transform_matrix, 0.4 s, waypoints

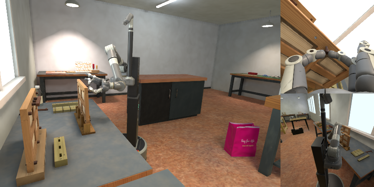R 190 686 313, 86 51 4, 36 -65 67, 7, tips 0 -18 158, 30 103 174, 0 13 160, -30 95 176. Base. Camera -348 1955 567, 9 -97 -22, -99 -10 5
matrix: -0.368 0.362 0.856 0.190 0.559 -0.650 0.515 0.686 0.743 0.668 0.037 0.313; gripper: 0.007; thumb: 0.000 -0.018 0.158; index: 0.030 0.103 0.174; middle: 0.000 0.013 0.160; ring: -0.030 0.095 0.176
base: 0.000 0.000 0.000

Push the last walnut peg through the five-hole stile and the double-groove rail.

matrix: -0.368 0.363 0.856 0.201 0.559 -0.649 0.516 0.692 0.743 0.668 0.036 0.314; gripper: 0.000; thumb: 0.000 -0.012 0.155; index: 0.030 0.108 0.170; middle: 0.000 0.003 0.155
